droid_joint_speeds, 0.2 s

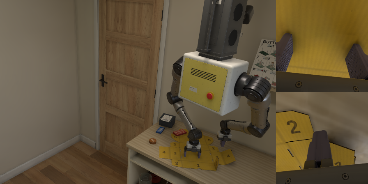R joints 36 2 -86 60 41 -67 21, 400 39 54, 0 0 -100, 70 -71 0, 0. L joints 28 29 -114 97 18 -61 147, 143 127 15, 0 0 -100, 70 -71 0, 90. Torso joints 761. Base. Camera -1137 -660 1076, 62 69 -38, 76 -65 6

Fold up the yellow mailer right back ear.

[-0.11, -0.27, 0.01, -0.69, 0.00, 0.37, -0.25, 1.00, 0.00, 0.00, 0.00, 0.00, 0.00, 0.00, 0.00, 0.04, 0.000, 0.000, 0.000, 0.00]
